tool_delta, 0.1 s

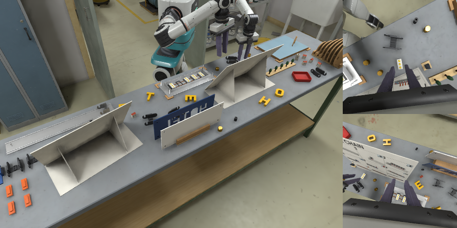R 261 653 1093, 14 99 -4, -75 8 -66, 32. L 464 852 1353, 0 100 1, 97 0 24, 36. Base. Camera 940, 0 71 70, 100 1 0

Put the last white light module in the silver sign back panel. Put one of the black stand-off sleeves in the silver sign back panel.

R552507480501508500500 L497500507500500499500 B500500500
